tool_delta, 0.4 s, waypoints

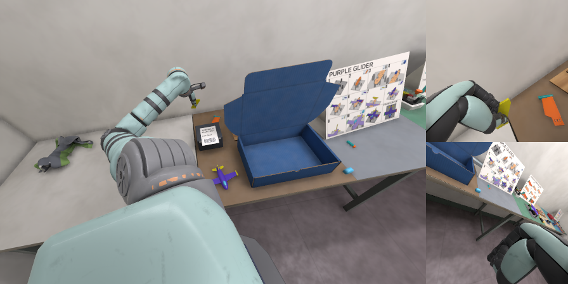R 446 435 -74, 0 100 0, 58 1 81, 0, tips 18 36 68, 15 37 104, 5 37 62. L -129 420 636, 18 98 5, 25 1 -97, 0, tips 12 -34 103, 18 -43 105, 4 -44 105. Base. Head 66 46. Camera 1386, -7 74 67, 100 10 0

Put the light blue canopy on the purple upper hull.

R500500500500500500501t500500500i500502500m500500500 L501500500500500500500t507463473i497529481m501515491 B550458635 E500500
